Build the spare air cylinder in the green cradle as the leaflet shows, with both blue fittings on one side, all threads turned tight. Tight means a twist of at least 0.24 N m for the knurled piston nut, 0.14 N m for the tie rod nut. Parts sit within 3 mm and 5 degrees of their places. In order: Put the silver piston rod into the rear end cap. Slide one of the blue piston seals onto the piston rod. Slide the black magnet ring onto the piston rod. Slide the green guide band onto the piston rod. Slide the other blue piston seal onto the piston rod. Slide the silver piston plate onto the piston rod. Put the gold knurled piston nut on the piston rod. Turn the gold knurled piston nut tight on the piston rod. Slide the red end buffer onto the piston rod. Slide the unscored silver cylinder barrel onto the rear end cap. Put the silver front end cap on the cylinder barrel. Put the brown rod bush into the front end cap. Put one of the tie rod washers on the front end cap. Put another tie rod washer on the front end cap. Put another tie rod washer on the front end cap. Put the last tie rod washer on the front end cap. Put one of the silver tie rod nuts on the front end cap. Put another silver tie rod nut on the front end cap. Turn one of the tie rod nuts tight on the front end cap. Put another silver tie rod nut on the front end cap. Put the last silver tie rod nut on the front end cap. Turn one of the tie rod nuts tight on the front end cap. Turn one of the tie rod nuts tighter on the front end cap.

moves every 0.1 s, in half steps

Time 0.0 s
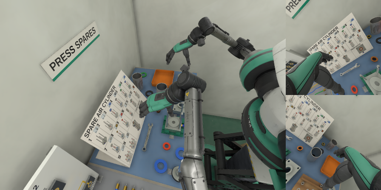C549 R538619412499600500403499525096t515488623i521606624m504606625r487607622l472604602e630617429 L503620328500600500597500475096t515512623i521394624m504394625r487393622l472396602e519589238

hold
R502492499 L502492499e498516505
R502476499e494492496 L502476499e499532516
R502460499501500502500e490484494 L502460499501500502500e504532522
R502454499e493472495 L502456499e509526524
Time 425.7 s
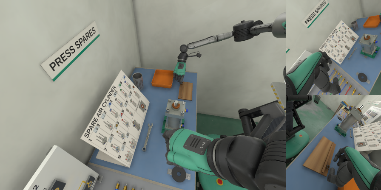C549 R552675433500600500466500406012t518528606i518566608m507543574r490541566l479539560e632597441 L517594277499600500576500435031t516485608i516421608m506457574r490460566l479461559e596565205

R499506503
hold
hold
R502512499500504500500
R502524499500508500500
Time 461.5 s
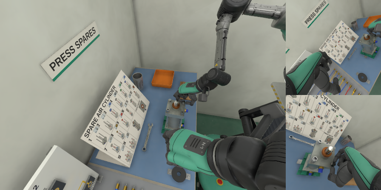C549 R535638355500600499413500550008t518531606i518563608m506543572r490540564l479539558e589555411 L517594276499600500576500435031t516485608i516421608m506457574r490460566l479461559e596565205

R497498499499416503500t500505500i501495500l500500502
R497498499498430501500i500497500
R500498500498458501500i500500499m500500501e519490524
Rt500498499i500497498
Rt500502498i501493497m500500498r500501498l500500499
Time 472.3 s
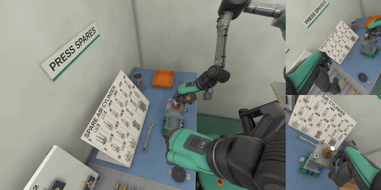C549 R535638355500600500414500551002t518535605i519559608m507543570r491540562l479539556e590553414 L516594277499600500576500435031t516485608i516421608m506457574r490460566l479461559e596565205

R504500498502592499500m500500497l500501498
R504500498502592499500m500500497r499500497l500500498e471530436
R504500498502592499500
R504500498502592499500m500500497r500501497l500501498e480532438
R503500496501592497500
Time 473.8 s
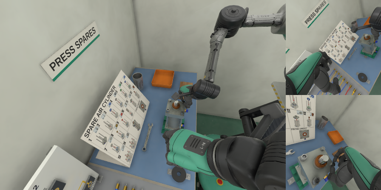C549 R535638354500600500474500597007t518531606i519563608m507544566r491540559l478541553e583564397 L517594276499600500576500435031t516485608i516421608m506457574r490460566l479461559e596564205

R499498503499408503500m500500506r500499504l501498503
R499498503500408500500t500499501m500500506l501498503
R498496501500410500500i499500500r500500502l501498503e527468558
R498500501498410501500r500500502l500500502 Le500500500
R498498501498414501500t500505500i500495500m500500501r499501504l500501503e534476559
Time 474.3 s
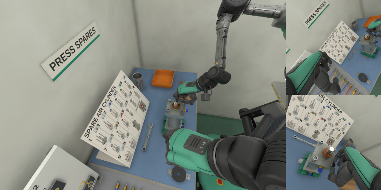C549 R535637355500600501413499550008t518530606i518563608m507543573r491540563l479538557e589555413 L516594276499600500576501435031t516485608i516421608m506457574r490460566l479461559e596564205

R500504500498422501500
R497496499498444501500i500499500
R500500500500474500500t500499500i501498499
R500500500500504500500t500501498i501495497m500500499r500500499
R500500500500526500500t500504497i501491496m500500497r500500497l500500497
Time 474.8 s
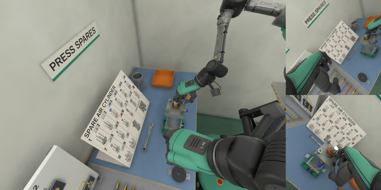C549 R535637355500600501401500515003t518534606i518560608m507543573r490541566l479539559e594554421 L517594276499600500576500435031t516485608i516421608m506457574r490460566l479461559e596565205

R502500499500548500500t501508496i502490495l501500497e478504469
R503500501500574500500t501507497i502491495m500500497r500500497
R504500500500588500500t501508496i502490495m500500497r500500497l501501498
R504500500501592497500m500500497l500500498e466522432
R504502500501592497500m500500497r500500497l500500498
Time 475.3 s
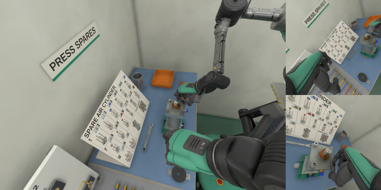C549 R535637355500600500436500577002t518534606i519559608m507543568r490540561l479540555e587558408 L516594276499600500576500435031t516485608i516421608m506457574r490460566l479461559e595565205

R506502499502592499500m500500497l500500498
R505502497502592499500m500500497r500501497l500501498
R504500498502592499500e485532443
R503500496502588499500t501508497m500501498r500501497l500501498
R501500497502580499500
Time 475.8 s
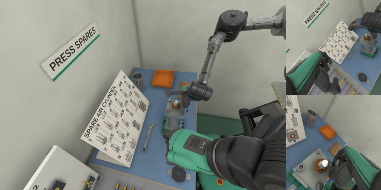C549 R536637354500600501516500599002t517535605i519558608m507544564r490541557l478541552e582567393 L516594276499600500576500435031t516485608i516421608m506457574r490460566l479461559e596565205

R502500499500556500500t501504499i501496498r500500499
R502500499500524500500t500500499i500499500m500499501r500500501l500499501
R500500500500496500500t500499500i500501500
R501500502500474500500t500498500i500502500r500500501l500500501
R501500502498452501500t500497500i500502500
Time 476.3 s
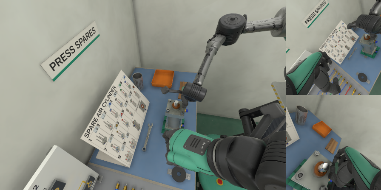C549 R536638354500600500520500598004t518533605i519560608m507543565r490541558l478541552e582569391 L517594276499600500576500435031t516485608i516421608m506457574r490460566l479461559e596565205

R499500503498428501500t500497500i500502500e504466536
R499500503498414501500
R499498503500410500500t500501500i500501499
R499498503501408502500t500501500
R498498501499410503500i499502500m500500502r500500502l501500501e522462558
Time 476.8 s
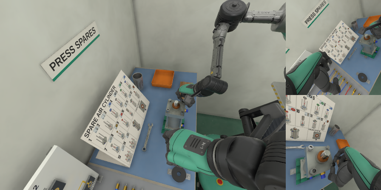C549 R535638355500600501442499582006t518532605i519562607m507543565r490541558l478541553e585561403 L517594276499600500576500435031t516485608i516421608m506457574r490460566l479461559e596565205

R498498501498410501500m500500505l501499504 Le498504501
R498498501498410501500t500499501m500500506
R500502500498414501500t500504501i500495500m500500507r500499507l500499506e534480564
R497496499498420501500r500499506 Le500500500
R498498501500442500500i501495500
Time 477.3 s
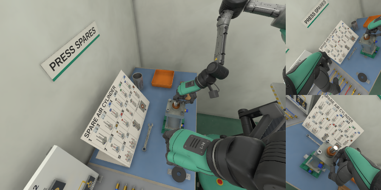C549 R535637355500600501401500516003t518534607i518561608m507543574r490540566l478539560e593554419 L516594277499600500576500435031t516485608i516421608m506457574r490460566l479461559e595566205

R500496500498474501500t500499500i500499499
Rt500501498i500497498m500501500r500500499l501500499
Rt501505497i501493496m500500497r500500497l501500497
R500500500t501507496i502490495
R500500500500510500500m500500497r500500497l501500497
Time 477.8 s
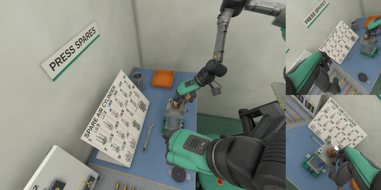C549 R535638355499600500401499511002t518535605i518560608m507543571r490540563l479539557e595553421 L516594276499600500576500435031t516485608i516421608m506457574r490460566l479461559e596565205

R502500499500526500500t501507497m500500497r500500497
R502500499502550499500m500500497r500500497l500500498
R504500498502574499500t500507497i502490495m500500497r500500497l500500498
R504500498500588500500m500500497r500500497l500500498e464518437
R504500498500592500500
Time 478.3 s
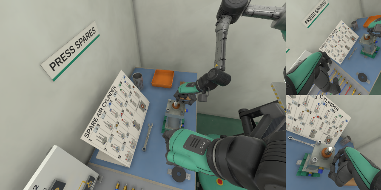C549 R535637355499600500424499565001t519535605i519560608m507543567r490540559l479539554e588557412 L516594276499600500576500435031t516485608i516421608m506457574r490460566l479461559e596565205

R504500498501594497500m500500497r500501498l500501498
R504500498501594497500
R504500498502592499500e480532438
R504500498502592499500m500501498r499501499l500501499
R504500498502588499500
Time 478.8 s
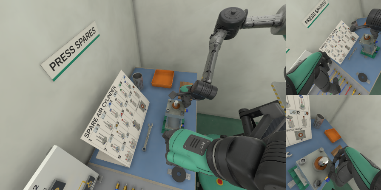C549 R535637354499600500501500600002t519535605i519559608m507544563r490541557l478541552e582566396 L516594276499600500576500435031t516485608i516421608m506457574r490460566l479461559e596565205

R504502498502580499500e492526457
R504502498500556500500t500504498i501495497
R502500499500524500500t500501500i500500501m500499501r501500500
R503500501500496500500t500499500i500501500
R503500501500474500500t500498500i500502500e499476507
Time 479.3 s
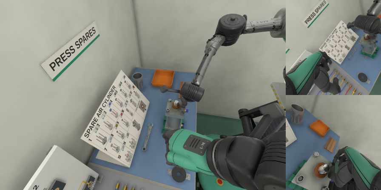C549 R536638354500600500529500596003t519534605i519560608m507543563r491541557l478541552e581569390 L516594276499600500576500435031t516485608i516421608m506457574r490460566l479461559e596565205

R501500502498452501500t500497501i500503500
R499500503498428501500
R499498503498412501500t499499500i499503500m500500501r499499501l500499501e510460542
R500498504500408500500t499499500m500500505r499499504e514466551
R499498503499410503500m500500506l500498505
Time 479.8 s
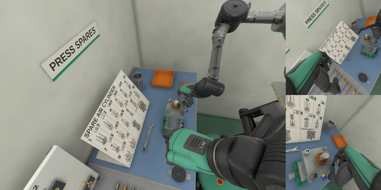C549 R536638355500600500457500590007t518531606i518564608m507543567r490540559l478540553e583560399 L517594276499600500576500435031t516485608i516421608m506457574r490460566l479461559e596564205

R500502500498410501500m500500506r500500506
R498498501498410501500m499500506r500500505
R498498501498410501500r500500504l501500502e532474564
R498498501498414501500t499505500i500495500r500500503l501500503
R498498501498422501500e534482555
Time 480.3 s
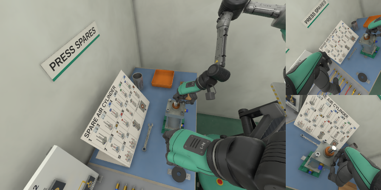C549 R535638355500600500404500529005t517533606i518562609m506543574r490540566l479539559e591554416 L517594276499600500576500435031t516485608i516421608m506457574r490460566l479461559e596565205

R498498501498442501500t500504500i500497499
Rt500498500
R500502500500504500500t501500498i501495497r500500499l500500499
R500500500500526500500t501504497i502492496m500500497r500500497l500500497
R500500500500550500500t501506497i502491496l501500497e478504469
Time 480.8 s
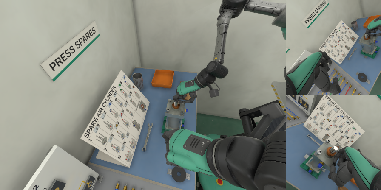C549 R535638355500600500403500523002t518534605i519560608m506543572r490540564l479539557e594553420 L516594276499600500576500435031t516485608i516421608m506457574r490460566l479461559e596564205

R503500501500572500500t501506497i502491495m500500497r500500497
R504500500502588499500i501491496m500500497r500500497l501501498
R504500500502592499500t501508497i501490496m500500497r500500497l500500498e465522430
R504500498502592499500m501500497r500500497l500500498
R504500498502592499500m501500497r500500497l500500498
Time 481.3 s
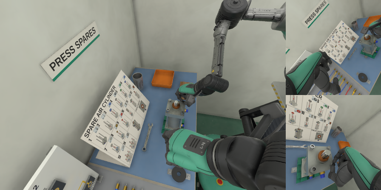C549 R535637355499600500451499587002t519534606i519559608m506543567r490540560l479539554e585559404 L516594276499600500576500435031t516485608i516421608m506457574r490460566l479461559e596564205

R505502497501592497500
R505502497501592497500t500508496m500500497r500501497l500501498e485536447
R505502497502588499500
R504500498502580499500
R504500498500558500500t500504498i501495497
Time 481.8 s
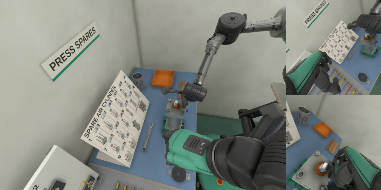C549 R535637354500600501528499596002t519534606i519559608m507543564r490541557l479540552e581569391 L516594276499600500576500435031t516485608i516421608m506457574r490460566l479461559e595566205

R504500500500526500500t500501500i500501500m500500501r500499501l500500501
R504500500500496500500t500499500
R503500501498474501500t500498500i500502500r500500501e501486511
R499500503498452501500t500497500i500502500
R497500504498428501500i500502500
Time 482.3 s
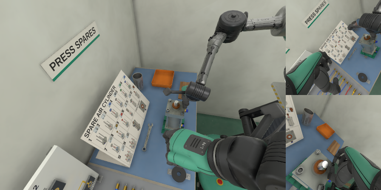C549 R536638354500600500508500600006t519531606i519562608m507543565r490540558l478540553e582567392 L517594276499600500576500435031t516485608i516421608m506457574r490460566l479461559e596565205

R499502503498412501500t499499500i499503500m500500503r500500502l500500501e508464543
R499498503499410503500i499502500m500500506l501498503
R499496503498410501500m500500506r499501504
R500498500500410500500t499500501m500500505r500500504l501498503
R498498501500410500500m499500504r500500504l500500502e527470563
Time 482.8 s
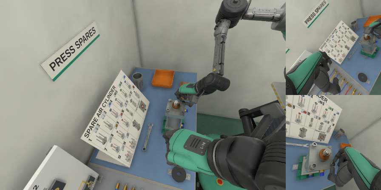C549 R535637354500600501429500571008t518531606i518564608m507543572r490540563l479538557e586559406 L517594276499600500576500435031t516485608i516421608m506457574r490460566l479461559e596565205

R498500501498410501500r500499503l500500502e532470564
R498500501498414501500t500505500i501494500r500500503l500501503 Le500500500
R497496499498420501500m500501501
R500498500498442501500i500494500
R500502500498474501500i500500499
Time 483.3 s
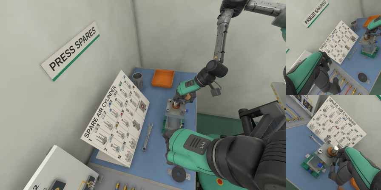C549 R535637355500600501401499510002t518535607i518561609m506544574r490540566l479539560e594553421 L517594277499600500576500435031t516485608i516421608m506457574r490460566l479461559e596565205

R500500500500504500500t500498499i501496497m500500499r500500499
R500500500500528500500t500502497i501492495m500500497r500500497l500500498
R502500499500550500500t500506496i501489495l501500497e478504469
R504500500500574500500m500500497r500500497
R504500500500588500500t501507497i502490496m500500497r500500497l501501497e464518437
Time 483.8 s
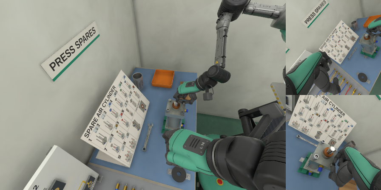C549 R535637355499600500414499551002t517535605i518559608m506544571r490540563l479539557e590555415 L516594276499600500576500435031t516485608i516421608m506457574r490460566l479461559e595566205

R506500499501592497500i502490495m500500497r500500497
R506502499501594497500t501508496m500500497r500500497l500500498
R506502499502594499500m500500497r500500497l500500498e474534435
R505502497502594499500m500500497l500500498
R505502497502594499500m500500497r500501497l500501498
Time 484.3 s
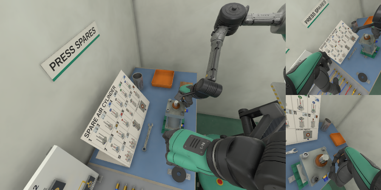C549 R535637354499600500483500598002t518534606i519558608m506544566r491540559l479540553e583563399 L516594276499600500576500435031t516485608i516421608m506457574r490460566l479461559e596565205

R505502497501588497500
R505502497501580497500m500501498r499501498l500501498e492530457
R505502497502560499500t500504498i501495497m500500499r499500500l500500499
R505502497502528499500t500501500i500500501m500500501r500499501l500499501
R504500498t500499500i500501500
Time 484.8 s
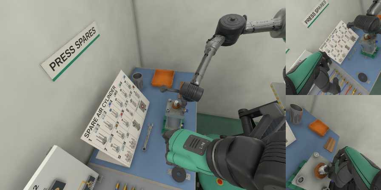C549 R536637354500600501533500594002t518534606i519558608m506544564r490540558l478540552e581570390 L516594276499600500576500435031t516485608i516421608m506457574r490460566l479461559e595566205

Rt500498500i500502500
Rt500497500i500503499
Rt500497500i500503500
R500500500i499503500m500499502r500500502l501500501
R500500500498492501500t499500501m500499505r500500503l501500503
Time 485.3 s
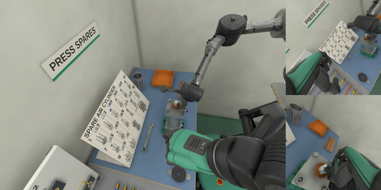C549 R536638354500600500532500595008t518530606i518563608m506543566r490540559l479540553e581570389 L517594276499600500576500435031t516485608i516421608m506457574r490460566l479461559e595566205

R501500502498474501500t499500501m500500506r500499503l500499503
R500500504498452501500m500500506r500500502l500499503
R500500504498428501500m500501503r500500502l500499503e507468537
R499500503498414501500m500500502r500500502
R499498503498410501500m500500502r500500502
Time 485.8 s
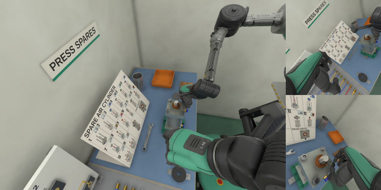C549 R536638354500600499473501596008t517530607i518563608m506543573r491539563l479538558e583564398 L517594276499600500576500435031t516485608i516421608m506457574r490460566l479461559e596564205

R501500502498410501500r500500502l500500501
R498498501499410503500e521466555
R498500501499410503500r500500502l500501501
R498498501498410501500e532476564
R498496501498414501500r499501501 Le500500500
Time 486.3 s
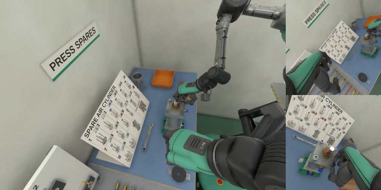C549 R535638355500600500409500542008t517530607i518563608m506543574r491539566l478539559e589556414 L517595276499600500576500435031t516485608i516421608m506457574r490460566l479461559e595566205

R498500501498422501500
R497494499499444503500t500505500i501495500
R501504502500474500500
R498500501i500495500
R499500498498502501500t500502500i500501499
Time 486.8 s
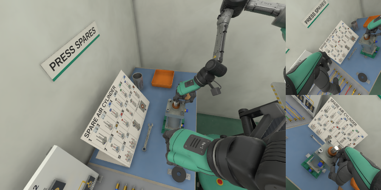C549 R535638355500600500400500510003t517534607i518560609m506543574r490540566l478539559e595554422 L517594276499600500576500435031t516485608i516421608m506457574r490460566l479461559e596565205

R500500500498512501500t500499499i500497498
R501500502500524500500t501503497i501494497m500500498r500500498l501500498
R500500500502544499500t502506496i502490496m500500497r500500497e479502470
R502500499501566497500t501507496m500500497l501500497 Le500500500
R504500498501578497500t501508496i502490495m500500497r500500497
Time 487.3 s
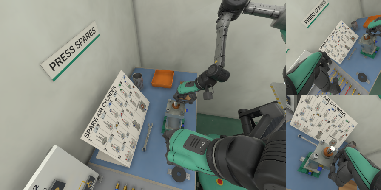C549 R535638355500600499412501548002t518535605i519559608m506543571r490540563l479540557e591555416 L516594277499600500576500435031t516485608i516421608m506457574r490460566l479461559e595566205

R504500498502582499500m500500497r500500497l501500498
R504502498502584499500m500500497l500500498
R504500498502584499500t500508497m500500497r500500497l500500498e475528441
R504500498501580497500
R504500498501574497500m500500497r500501497l500501498
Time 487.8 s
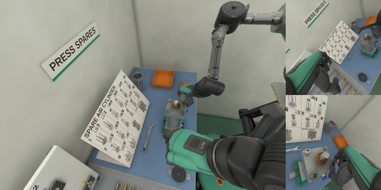C549 R535638355500600499470501595001t518535606i519559608m506543567r490540559l479540554e584562401 L516594276499600500576500435031t516485608i516421608m506457574r490460566l479461559e596565205

R504502498502554499500
R502502499502526499500
Rt500504498i500495497
Rt501500500i500499500m500500501r500499501l500499501
Rt500499500i500501500
Rt500498500i500502500
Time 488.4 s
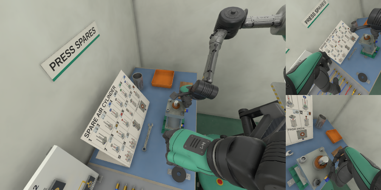C549 R536638354500600500487500599003t518534605i519560608m506543566r490540559l478540553e583566397 L517594276499600500576500435031t516485608i516421608m506457574r490460566l479461559e596565205

Rt500497501i500503500
Rt500497501i500503500
Rt500498500i500503500m500500501
Rm500500504r500500503l501500502
Rm500500506r500500504l501499503
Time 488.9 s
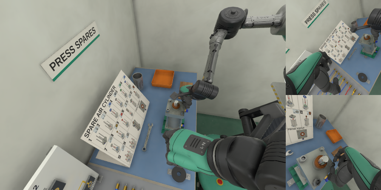C549 R536638354500600500487500599008t518531606i518564608m506543568r490539560l478539555e583566397 L517594276499600500576500435031t516485608i516421608m506457574r490460566l479461559e596565205

Rm500500506r500500503
Rr500500502l501499502
Ri499499500r500500502l500500502
Rm500500501r500500502l500500502
R501498502498490501500t500500501r500500502
R499498503498470501500l500500501e504480516
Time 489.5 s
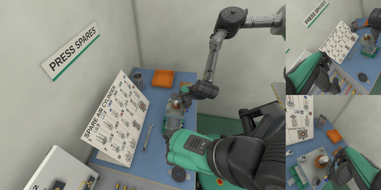C549 R536638354500600499484501599008t518531606i518563608m506543574r490539564l479539558e583565397 L516594276499600500576500435031t516485608i516421608m506457574r490460566l479461559e596565205

R499498503501442502500i500500499r500501501l500501501
R499498503501414502500r500501501
R499498503498396501500e528462569
R499498503498392501500
R498498501499396503500
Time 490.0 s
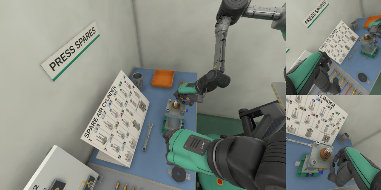C549 R535638355500600500418500557008t518531607i518563608m506543574r490540566l478539559e589556412 L517594276499600500576500435031t516485608i516421608m506457574r490460566l479461559e596565205

R498500501496404502500e539480565
R498500501498430501500t500505500i501495500
R500498500498468501500
Ri501495500
R499500498500502500500i500501500
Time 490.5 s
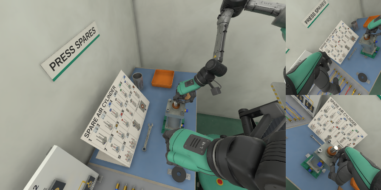C549 R535638355500600500400500510002t518535607i518560608m506543574r490540566l478539559e595553422 L517594277499600500576500435031t516485608i516421608m506457574r490460566l479461559e596565205

R500500500500510500500t500498499i500498499
R500500500500524500500t500502497i500495497m500501498r500500498l501500499
R500500500500544500500t500506496i501491496m500500497r500500497l501500497
R503500501500566500500t501507496i502491495m500500497e471512456
R504500500502580499500t501507497i502491496m500500497r500500497l500500497
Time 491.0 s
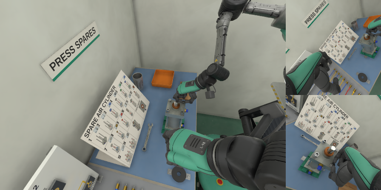C549 R535638355499600499409500541002t517535605i518559608m506543571r490540563l479539557e591555416 L517594277499600500576500435031t516485608i516421608m506457574r490460566l479461559e596565205

R504500498501586497500m500500497r500500497e466522436
R504500498501586497500t502508497m500500497l500500498
R504502498502584499500t503508496m500500497r500500497l501501498
R502502499502584499500i501491495m500500497l501501498e479532445
R499502498501586497500
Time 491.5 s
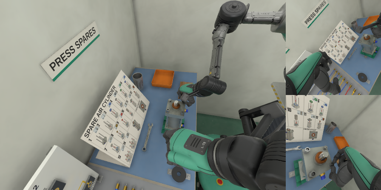C549 R536637355499600500466500594001t516534606i519558607m506543566r491540559l479540554e584563401 L517594277499600500576500435031t516485608i516421608m506457574r490460566l479461559e596565205

R498502496501582497500i501492496m500500497r499501498l500500498
R496502497502574499500e492526457
R497502499502554499500
R496502500500526500500m500502499r500501499l500501499
Rt502504498i500496498m500501500
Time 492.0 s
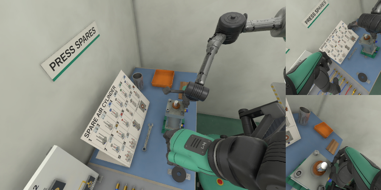C549 R536637354499600500521500598001t515535606i519558608m506544563r490541557l479541552e582569392 L517594276499600500576500435031t516485608i516421608m506457574r490460566l479461559e595566205

R496502502t500499500i500499500m500500501r500500501l500500501
Ri500501500m500499501r500499501l500499501
Rt500498500i500502500
Rt500497500i500503500
Rt500497500i500503500
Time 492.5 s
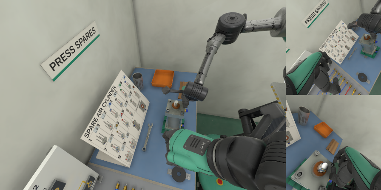C549 R536638354499600500521500598004t515532606i518559608m506544564r490540558l478540552e582569392 L516594276499600500576500435031t516485608i516421608m506457574r490460566l479461559e595566205

Rt500497500
Rt501500500i499503500m500499504r500500502l501499502
Rt502500501m500500506l501499504
Rm500500506r500501505l500499503
Rm500500506r500500504l500500502
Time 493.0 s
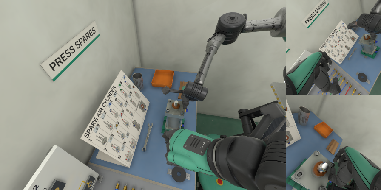C549 R536638354499600500521500598008t516531606i518563608m506543569r490540560l479539555e582569392 L517594276499600500576500435031t516485608i516421608m506457574r490460566l479461559e595566205

Rt501500500l500500502
Rr500500502
Rm500501501r500500502l501500502
R500498500m500501501r500500502 L499502498t500497499i500503500
R500490500r500500502l500500502 L491512487500496500500t501491499i501509500
R500482500e499480498 L480526474500492500500t501488499i501511500
